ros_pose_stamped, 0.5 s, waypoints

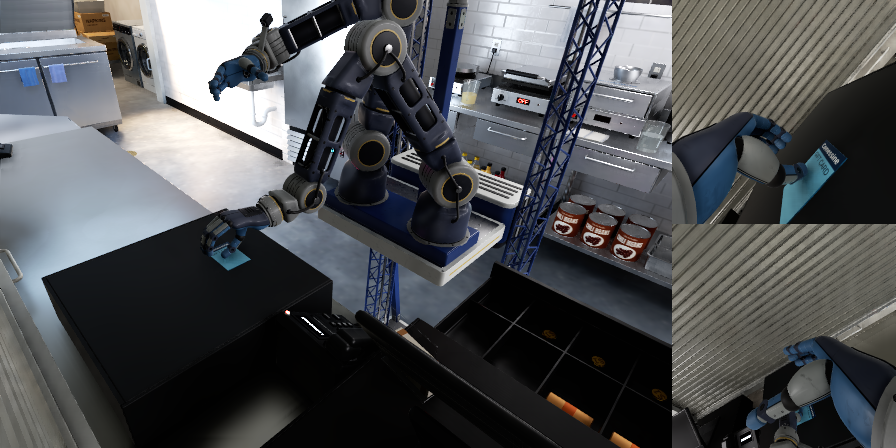R 581 -156 422, 42 90 -14, 89 -44 -15, 81, tips 13 -10 103, 18 89 104, 3 90 105, -11 90 102. L 735 -50 138, 64 -9 -77, -76 10 -64, 34, tips 13 -17 104, 17 -63 105, 3 -64 105, -10 -64 102. Camera 1063 593 634, -61 -59 -53, -71 70 4
right_pose: {position: {x: 0.5809, y: -0.1556, z: 0.4223}, orientation: {x: -0.666, y: -0.358, z: -0.524, w: 0.391}}
right_gripper: {position: 0.0806}
right_thumb: {thumb_x: 0.0125, thumb_y: -0.0103, thumb_z: 0.1033}
right_index: {index_x: 0.0178, index_y: 0.0890, index_z: 0.1043}
right_middle: {middle_x: 0.0033, middle_y: 0.0896, middle_z: 0.1053}
right_ring: {ring_x: -0.0106, ring_y: 0.0899, ring_z: 0.1022}
left_pose: {position: {x: 0.7346, y: -0.0502, z: 0.1385}, orientation: {x: -0.618, y: 0.708, z: -0.257, w: 0.224}}
left_gripper: {position: 0.0340}
left_thumb: {thumb_x: 0.0129, thumb_y: -0.0166, thumb_z: 0.1040}
left_index: {index_x: 0.0175, index_y: -0.0630, index_z: 0.1049}
left_middle: {middle_x: 0.0033, middle_y: -0.0635, middle_z: 0.1055}
left_ring: {ring_x: -0.0104, ring_y: -0.0640, ring_z: 0.1022}

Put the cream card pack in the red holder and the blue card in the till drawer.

right_pose: {position: {x: 0.5807, y: -0.1555, z: 0.4222}, orientation: {x: -0.666, y: -0.358, z: -0.524, w: 0.391}}
left_pose: {position: {x: 0.7156, y: -0.0637, z: 0.1376}, orientation: {x: -0.619, y: 0.708, z: -0.257, w: 0.224}}
left_gripper: {position: 0.0359}
left_thumb: {thumb_x: 0.0129, thumb_y: -0.0160, thumb_z: 0.1042}
left_index: {index_x: 0.0174, index_y: -0.0626, index_z: 0.1046}
left_middle: {middle_x: 0.0033, middle_y: -0.0633, middle_z: 0.1048}
left_ring: {ring_x: -0.0104, ring_y: -0.0642, ring_z: 0.1020}
